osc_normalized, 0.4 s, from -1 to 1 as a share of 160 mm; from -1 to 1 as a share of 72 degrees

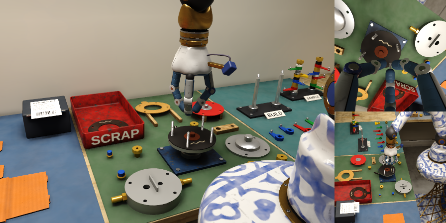R 424 -21 147, 0 0 -100, 23 97 0, 11, tips 0 -17 144, 10 6 144, -10 6 144. Base. Camera -65 379 429, 75 -52 -42, -56 -83 3

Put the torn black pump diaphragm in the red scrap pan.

[0.055, -0.126, -0.114, -0.005, -0.002, 0.029, 0.68, 0.000, 0.000, 0.000, 0.000, 0.000, 0.000, 0.000, 0.000, 0.000, 0.000, 0.000, 0.000]
